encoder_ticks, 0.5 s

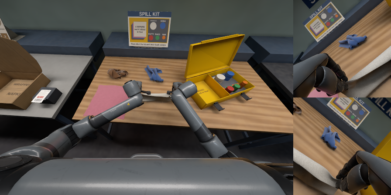R joints 4 22 -24 113 0 -72 36, 554 -196 95, 7 0 -100, 100 -6 7, 0, tips 17 35 124, 24 51 125, 6 52 124, -14 43 56. L joints 25 30 -51 108 2 -75 60, 559 55 99, 8 0 -100, -100 5 -8, 0, tips 17 -37 124, 24 -52 125, 6 -51 125, -14 -43 56. Torso joints 716. Base. Head 0 55. Camera 123 0 660, 57 0 -82, 0 -100 0
2098,2304,1778,3330,2044,1226,2457,0,17,35,124,24,51,125,6,52,124,-14,43,56,2329,2388,1466,3273,2075,1193,2735,0,17,-37,124,24,-52,125,6,-51,125,-14,-43,56,716,0,0,2048,2049,2675

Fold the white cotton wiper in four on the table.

1929,2298,1736,3358,1857,1421,2531,0,19,54,118,23,40,121,6,44,120,-13,43,56,2209,2423,1395,3294,1845,1298,2856,0,19,-57,118,23,-43,121,6,-43,120,-13,-43,56,716,0,0,2048,2049,2674
